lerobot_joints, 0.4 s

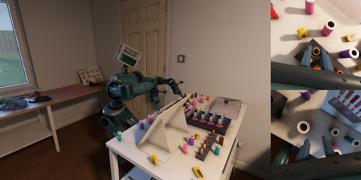R joints 114 48 -104 129 -85 76 55, 376 -141 96, 19 8 -98, 41 -91 0, 33. L joints 66 53 -63 116 43 -89 -112, 535 252 73, 62 14 -77, 22 -98 0, 22. Torso joints 249. Base. Camera 649 -1223 603, -38 88 -30, 92 39 -3
{"right_j1.pos": 114.0, "right_j2.pos": 47.9, "right_j3.pos": -104.2, "right_j4.pos": 128.8, "right_j5.pos": -85.2, "right_j6.pos": 76.3, "right_j7.pos": 55.4, "right_grip.pos": 30, "left_j1.pos": 66.4, "left_j2.pos": 52.8, "left_j3.pos": -63.5, "left_j4.pos": 116.4, "left_j5.pos": 43.2, "left_j6.pos": -88.5, "left_j7.pos": -111.8, "left_grip.pos": 20, "t1.pos": 248.6, "forward.pos": 0.0, "left.pos": 0.0, "turn_left.pos": 0.0}

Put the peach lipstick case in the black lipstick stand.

{"right_j1.pos": 114.1, "right_j2.pos": 47.9, "right_j3.pos": -104.2, "right_j4.pos": 128.8, "right_j5.pos": -85.2, "right_j6.pos": 76.3, "right_j7.pos": 55.5, "right_grip.pos": 30, "left_j1.pos": 66.0, "left_j2.pos": 53.0, "left_j3.pos": -63.6, "left_j4.pos": 115.7, "left_j5.pos": 42.9, "left_j6.pos": -87.6, "left_j7.pos": -112.2, "left_grip.pos": 11, "t1.pos": 248.6, "forward.pos": -0.2, "left.pos": 0.0, "turn_left.pos": 0.0}
